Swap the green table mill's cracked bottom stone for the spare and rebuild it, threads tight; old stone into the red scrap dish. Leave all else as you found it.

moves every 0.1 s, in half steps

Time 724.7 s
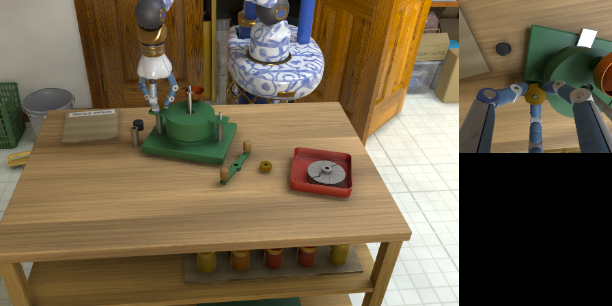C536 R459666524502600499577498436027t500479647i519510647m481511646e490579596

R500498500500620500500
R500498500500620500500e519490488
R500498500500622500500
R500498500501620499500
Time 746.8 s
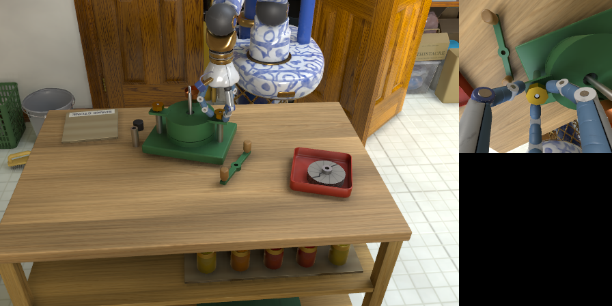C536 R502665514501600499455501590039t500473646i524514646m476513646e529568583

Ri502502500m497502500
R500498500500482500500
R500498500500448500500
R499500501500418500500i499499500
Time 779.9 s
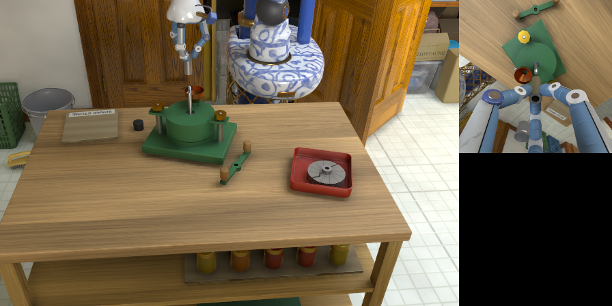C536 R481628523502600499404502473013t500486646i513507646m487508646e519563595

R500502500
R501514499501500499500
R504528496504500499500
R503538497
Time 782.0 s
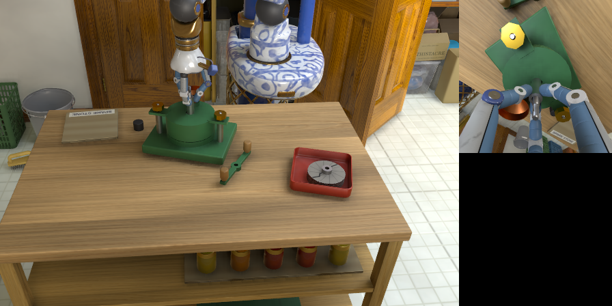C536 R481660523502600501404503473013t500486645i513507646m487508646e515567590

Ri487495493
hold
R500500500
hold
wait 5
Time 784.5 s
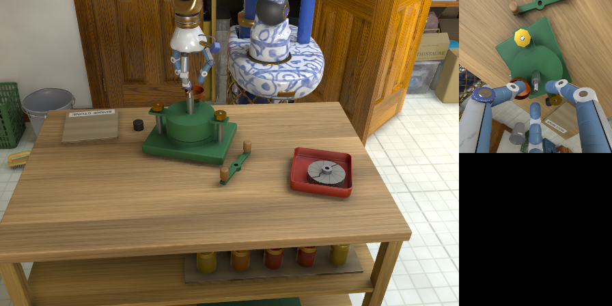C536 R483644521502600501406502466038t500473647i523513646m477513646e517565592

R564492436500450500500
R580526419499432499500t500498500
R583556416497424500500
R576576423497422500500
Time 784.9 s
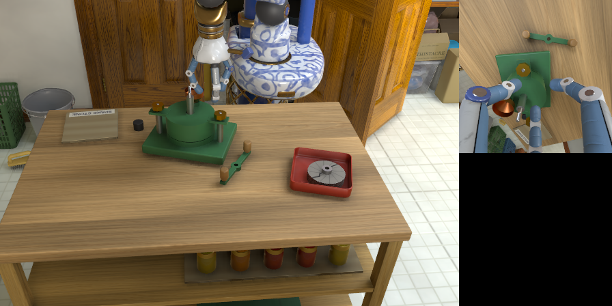C536 R499648506502600501431502428049t500467647i528517646m472516646e519571583

R565596435497420500500
R553612446497420500500
R537618463497424500500
R525614477497432500500
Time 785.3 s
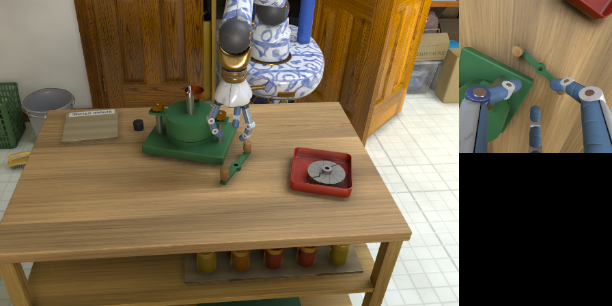C536 R511671495501600501482501402050t500467647i529517646m472516646e519582571

R512590489497456500500e480538478
R504562496497480500500
R500530500497494500500
hold
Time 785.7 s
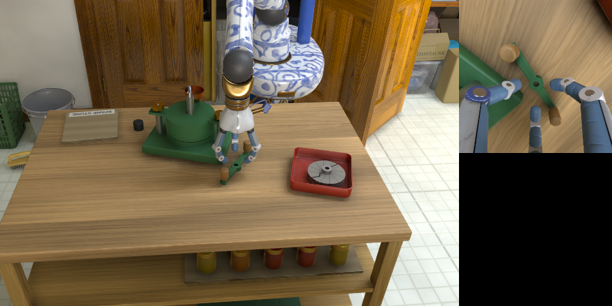C536 R512685493501600500503500400050t500467647i529517646m472516646e517588568

hold
hold
R499510501500498500500
R497522503500496500500
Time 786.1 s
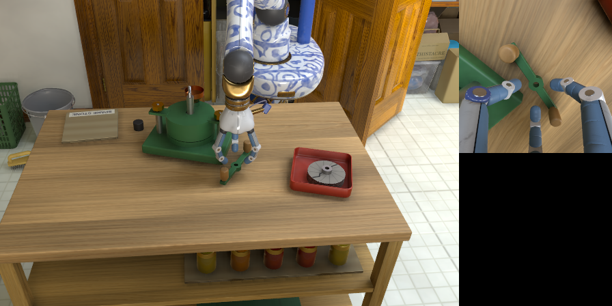C536 R512686493501600500504500400050t500467647i529517646m472516646e516588568

R497530503500494500500
R500530500
R500522500500496500500
R500514500t500503500i498499500m502499500
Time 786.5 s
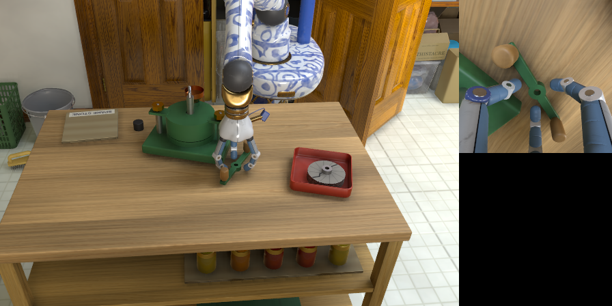C536 R512691494501600500507500400050t500467647i529517646m472516646e516590566

Rt500509500i493496500m507496500
Rt500512500i490494500m510494500
R500500500500502500500t500512500i490494500m510494500
R500500500500504500500t500506500i490494500m510494500
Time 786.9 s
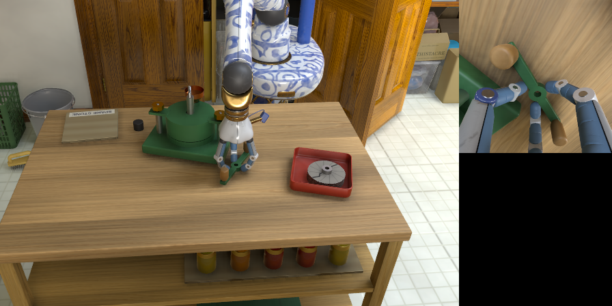C536 R512692494501600500507500400030t500478647i521512647m480511647e516591566

Rt500500499i501500500m505498500
R500500500500502500500t500499499i501500499m506498499
R500500500500502500500t500509497i490494496m508497496
R500500500500502500500t500515494i481490491m515493491
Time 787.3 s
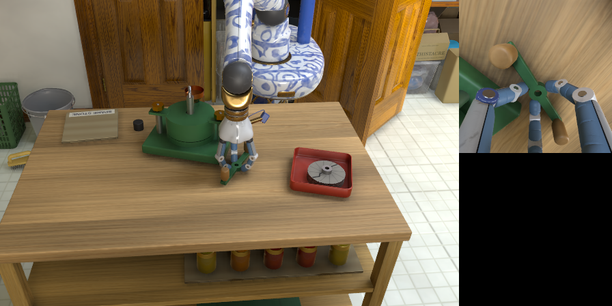C536 R512692494501600500505500400026t500480646i522512647m484508647e516591566

R500500500500502500500t500518492i475486487m519490488
hold
Rm518492490
Ri478486487m518493490
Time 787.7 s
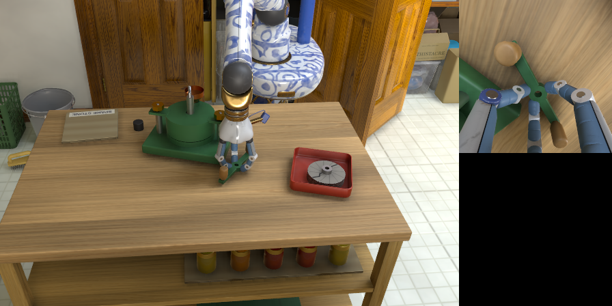C536 R512692494501600500504500400021t500483645i520512647m485506645e516591566

R500498500
R500486500
R499470501500502500500
R496444504500514500500
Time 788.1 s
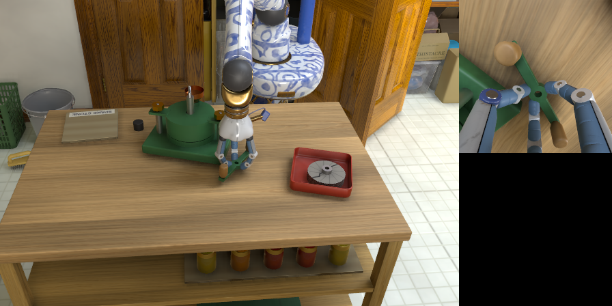C536 R512690494501600500503500400021t500483645i520512647m485506645e516589567

R493420507500530500500i478485487m519494490
R487402515500548500500
R478394523501562499500
R466394534501566499500
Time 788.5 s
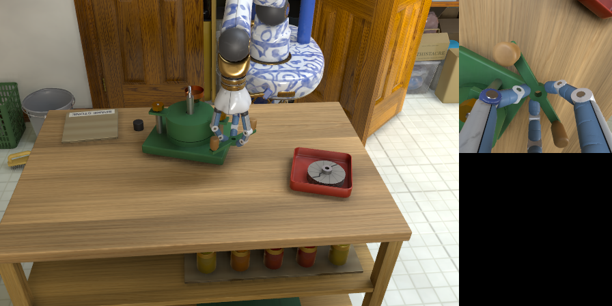C536 R509670496501600499471500404021t500483645i520512647m486506645e519580573

R457400542500568500500
R450408552500568500500
R442416558501568499500m518495490
R436426564501568499500
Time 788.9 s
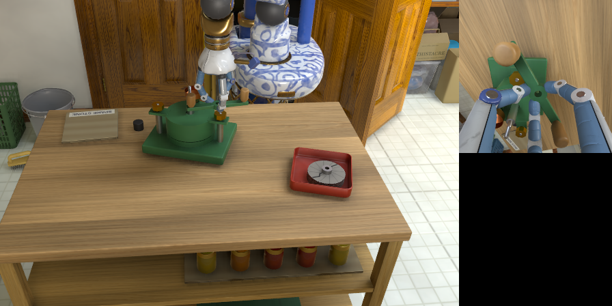C536 R498650507501600499428500430021t500483645i521512647m486506645e520569584

R433436566503566500500
R436452566503558500500
R441468560501548499500
R456486543500528500500
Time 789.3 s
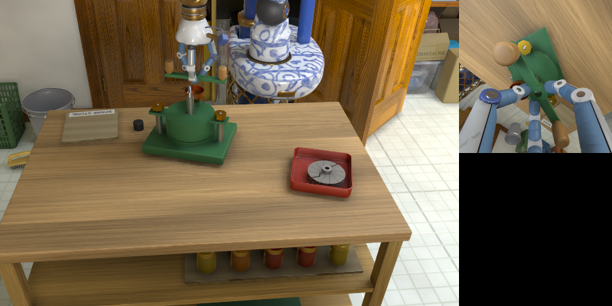C536 R484639520502600499405501467021t500483645i521512647m486506645e519564593

R473502527501512501500m518496491
R490506512
R496504504
hold
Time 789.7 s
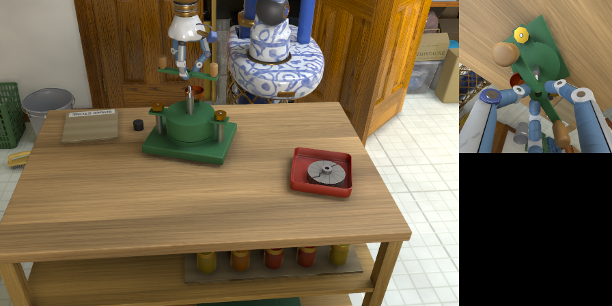C536 R480640523501600499404501473021t500484645i521512647m486507645e519563595

hold
R503504500497498500500
R504508502493498498500
R504516504492498497500
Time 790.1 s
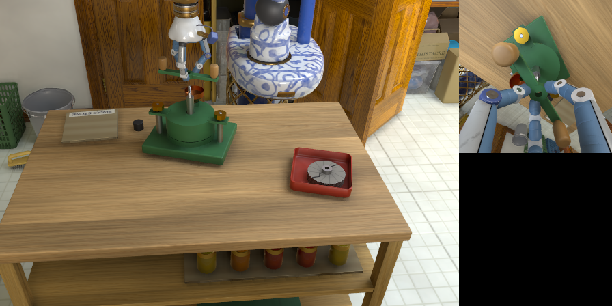C536 R481641524501600497404501472021t500484645i521512647m486507645e519562596

R504522504492498497500
R503528500493498498500
R501528499i476486486
R501522499
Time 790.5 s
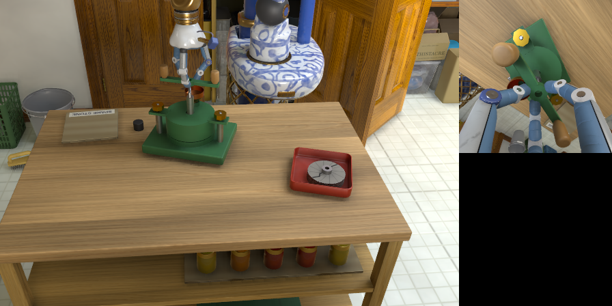C536 R481646524503600493404501471021t500484645i521512647m486507645e519562597

R501512501
R501504501
R500500500
hold
Rm517496492
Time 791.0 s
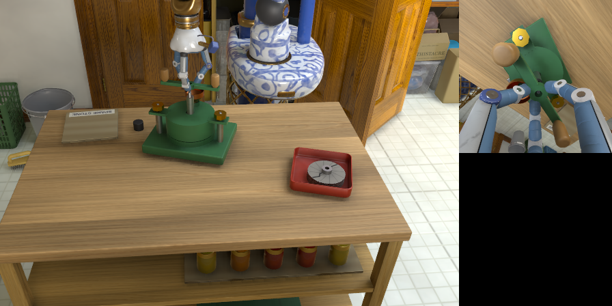C536 R481648524503600493404501471021t500484645i521512647m486507645e519562597

R500500500
R500510500
R500522500
R500528500
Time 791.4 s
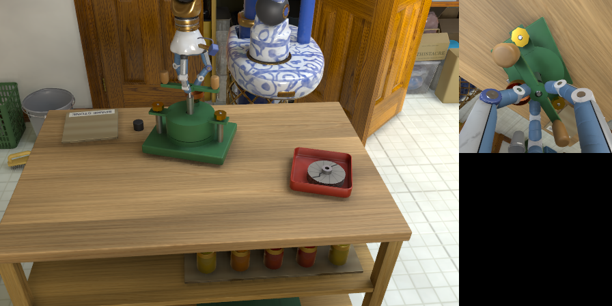C536 R481651524503600493404501471021t500484645i521512647m486507645e518562596

R500528500e489504499
R500522500
R500514500t500513494i476485486m519496492
hold
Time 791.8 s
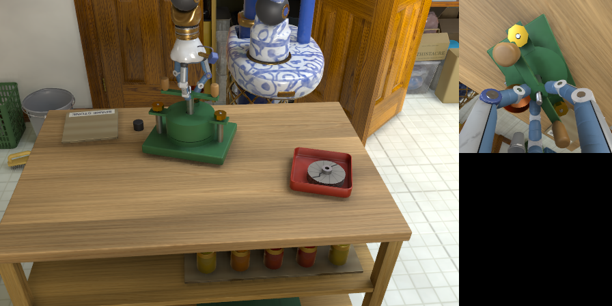C536 R481655524503600493404501471021t500484645i521512647m486507645e517563595

hold
hold
hold
R500500500
hold
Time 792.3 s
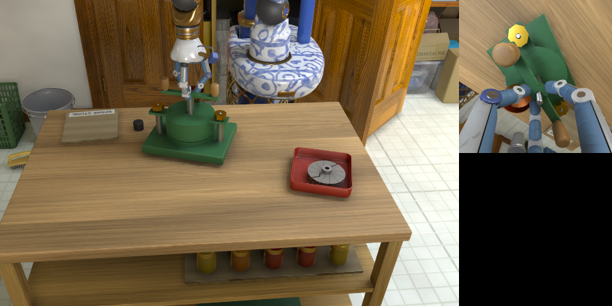C536 R481655524503600493404501471021t500484645i521512647m486507646e517563596

hold
Rm519497491
R500500500
hold
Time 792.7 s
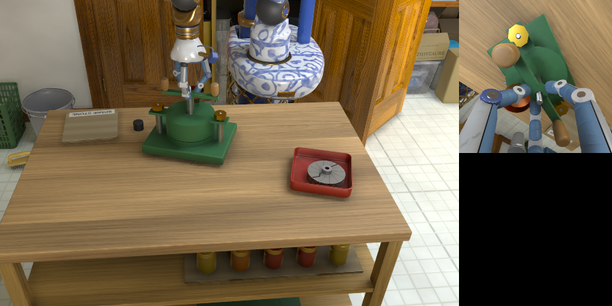C536 R481655524503600493404501471021t500484645i521512647m486508646e517563596

hold
hold
R500502500t500509496i482489491m512496494
R500504500500498500500t500503499i494497498m504499499
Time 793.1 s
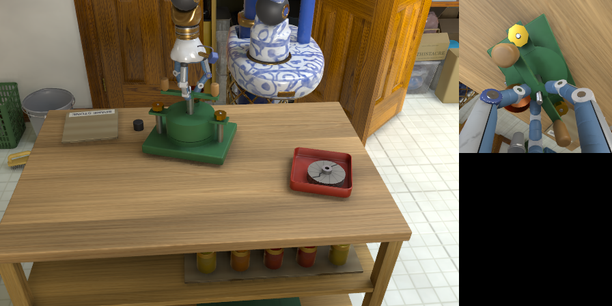C536 R481655524503600493404501471021t500484646i521512647m486508646e517563596

R500504500500496500500t500499500i501500500m499500500
Rt500499500i501500500m499501500
R500502500499498499500t500498500i501500500m498502500
R500500500500498500500t500497500i501501500m498502500
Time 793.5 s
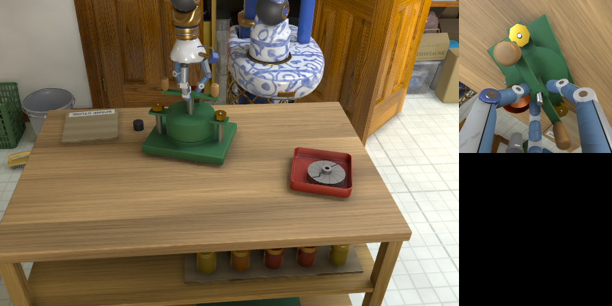C536 R481655524504600492405501469026t500482646i524514648m484509646e516563596

R500498500500496500500t500492500i504503499m493505500
R501496499t500487501i509505499m488508501
R500486500t500488500i507504499
R500468500t500492500i503501499
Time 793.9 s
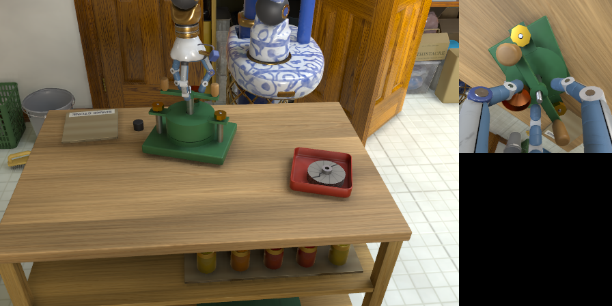C536 R481653524504600492406501467049t500469646i531518647m473516647e516563596

R499442501t500497500i499499500
R494424503500496500500t500502501i498498500m502499500
R477424510500478503500i496498500
R454438518501454504500t500501500i498499500m503498499
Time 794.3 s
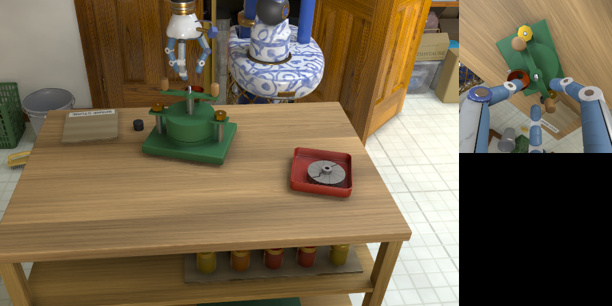C536 R478638525503600492410499456046t500470647i528516646m474515647e518561599

R428454528501424504500t500507498i491495498m510494497
R412466534501398507500t500501500i498499500m500499500
R405490538501386507500
R406518540501382507500
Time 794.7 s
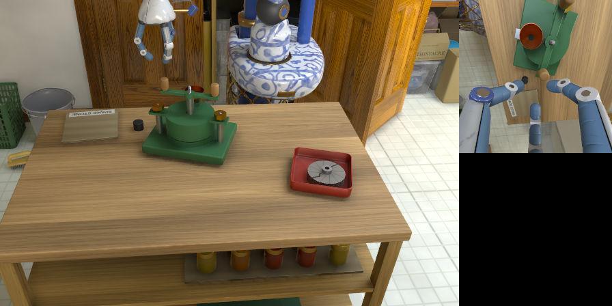C536 R459634532503600495463496407040t500471647i525514646m476514646e509564600

R415550534501382507500
R428574528501382507500m499501500e440532509
R447592519503382506500e443534509
R463600515501382504500e450534508
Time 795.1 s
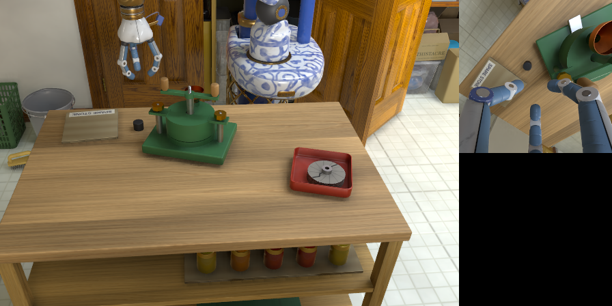C536 R445650538503600497547496412042t500471647i525515646m474515647e496571601

R474606510501382504500e456536505
R483606508501384504500e457538504
R490604504501390504500
R494598503501402501500
